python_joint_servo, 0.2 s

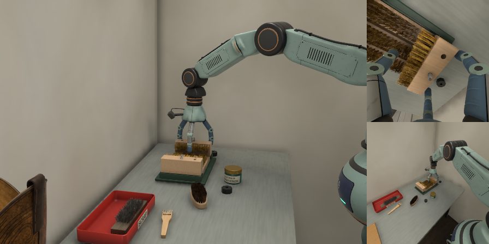R joints 29 63 55 2 58 63, 584 -323 74, 0 0 -100, -4 -100 0, 124, tips 0 -73 147, 59 34 148, -59 34 148. Torso joints 318. Base. Camera 357 1185 529, 17 -96 -24, -98 -18 1
arm.servo_j([0.499, 1.106, 0.957, 0.043, 1.009, 1.092])
arm.gripper.move(0.124)
arm.move_thumb(0.000, -0.073, 0.147)
arm.move_index(0.059, 0.034, 0.148)
arm.move_middle(-0.059, 0.034, 0.148)
torso.move(0.318)
base.move(0.000, 0.000, 0.000)

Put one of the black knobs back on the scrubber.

arm.gripper.move(0.119)
arm.move_thumb(0.000, -0.068, 0.147)
arm.move_index(0.058, 0.033, 0.147)
arm.move_middle(-0.058, 0.033, 0.147)
